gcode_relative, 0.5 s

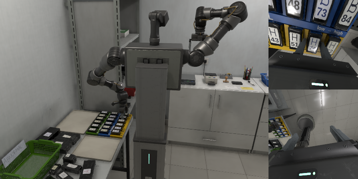R 339 -307 1389, 0 0 -100, 0 -100 0, 110. L 304 276 788, 0 0 -100, 100 -5 0, 46. Base. Camera -1336 -99 1729, 91 15 -37, 16 -99 -1

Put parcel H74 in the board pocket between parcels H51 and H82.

T2 G91 G1 X-0.5 Y5.4 Z33.3
